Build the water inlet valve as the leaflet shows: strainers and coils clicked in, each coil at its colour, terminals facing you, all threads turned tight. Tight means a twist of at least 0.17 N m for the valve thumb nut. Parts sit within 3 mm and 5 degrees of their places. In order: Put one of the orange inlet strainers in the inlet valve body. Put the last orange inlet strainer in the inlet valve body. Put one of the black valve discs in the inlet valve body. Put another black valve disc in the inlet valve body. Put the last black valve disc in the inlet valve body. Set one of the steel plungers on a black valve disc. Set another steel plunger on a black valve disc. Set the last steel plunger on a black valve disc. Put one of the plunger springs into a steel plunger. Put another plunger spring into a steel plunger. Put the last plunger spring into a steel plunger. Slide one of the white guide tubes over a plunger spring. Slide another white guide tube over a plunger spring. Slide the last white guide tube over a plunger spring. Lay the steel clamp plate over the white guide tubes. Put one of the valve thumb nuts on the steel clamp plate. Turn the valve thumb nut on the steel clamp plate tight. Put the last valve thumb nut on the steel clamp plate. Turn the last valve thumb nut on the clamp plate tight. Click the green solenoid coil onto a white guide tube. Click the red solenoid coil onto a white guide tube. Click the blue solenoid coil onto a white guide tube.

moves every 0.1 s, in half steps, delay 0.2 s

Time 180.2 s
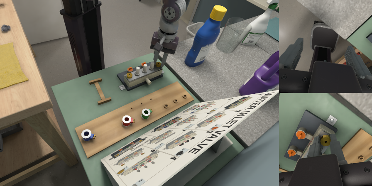C552 R536618380500600500594500466023e510497394 L558590436500600500452500412094e531477469

R497498501500614500500
R497498501500614500500
R497498501500612500500
R497498503500612500500
R497498503500614500500
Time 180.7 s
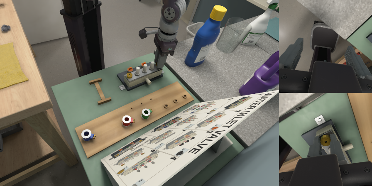C552 R536618380500600500516500401023e510497394 L558590436500600500452500412094e531477469

R497498503500614500500
R497498503500612500500
R497498503502612501500
R497498503502614501500
R499498504500614500500
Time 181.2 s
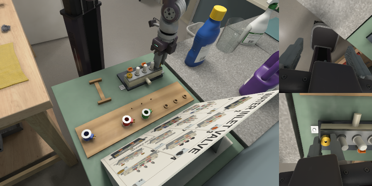C552 R536618380500600500422500438023e509497394 L558590436500600500452500412094e531477469

R499498504500612500500
R499498504500612500500
R499498504500614500500
R499498504500614500500
R499498504500612500500
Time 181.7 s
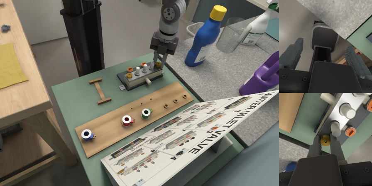C552 R536618380500600500408500538023e509497394 L558590436500600500452500412094e531477469

R499498504500612500500
R499498504500612500500
R499498502500614500500
R499498502500588500500
R499498502500542500500
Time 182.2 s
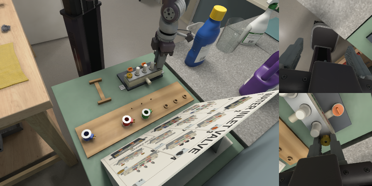C552 R536618380500600500488500599023e509497394 L558590436500600500452500412094e531477469

hold
hold
R499498502500500500510
R499498502500500500505
hold
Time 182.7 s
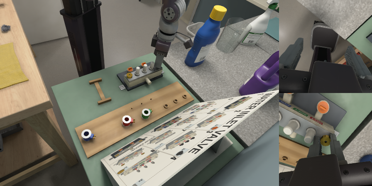C552 R536618380500600500528500596023e509498394 L558590436500600500452500412094e531477469

R499498502
R499498502500492500500
R499498502500450500500
R499496502500406500500
R499496502500386500500
